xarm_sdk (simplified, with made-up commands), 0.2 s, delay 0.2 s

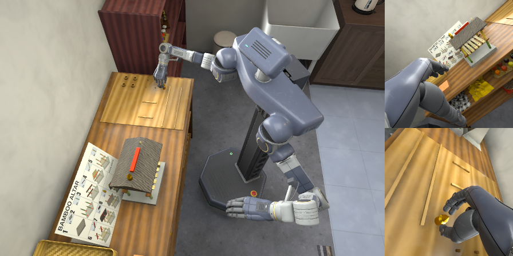R 306 -589 51, 0 1 -100, 71 70 0, 27, tips 15 25 124, 24 68 125, 7 68 125, -10 40 66, -22 40 59. L 313 408 396, 19 -15 -97, -77 60 -24, 96, tips 15 12 123, 21 -106 124, 4 -106 125, -13 -107 122, -28 -104 102. Base. Camera 590 567 1374, -21 -49 -85, -92 39 0
right.set_servo_cartesian([305.9, -588.6, 51.4, 179.8, -0.3, 134.7])
right.set_gripper_position(242)
right.move_thumb(14.9, 25.4, 124.0)
right.move_index(23.7, 67.5, 125.3)
right.move_middle(6.6, 68.0, 125.3)
right.move_ring(-9.6, 40.2, 65.7)
right.move_little(-21.7, 39.5, 59.4)
left.set_servo_cartesian([312.5, 407.6, 395.7, -166.2, -0.1, -127.9])
left.set_gripper_position(850)
left.move_thumb(15.1, 12.0, 123.1)
left.move_index(21.1, -105.7, 124.2)
left.move_middle(4.0, -106.2, 125.3)
left.move_ring(-12.5, -106.9, 121.5)
left.move_little(-28.1, -104.4, 102.2)
base.move(0.0, 0.0, 0.0)

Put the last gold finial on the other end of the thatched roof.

right.set_servo_cartesian([306.3, -588.2, 43.6, 179.9, -0.2, 134.7])
right.set_gripper_position(91)
right.move_thumb(14.9, 32.8, 124.0)
right.move_index(23.7, 60.9, 125.4)
right.move_middle(6.6, 61.4, 125.3)
right.move_ring(-9.7, 40.2, 65.7)
right.move_little(-21.6, 39.5, 59.5)
left.set_servo_cartesian([312.3, 407.5, 395.7, -166.1, -0.1, -127.9])
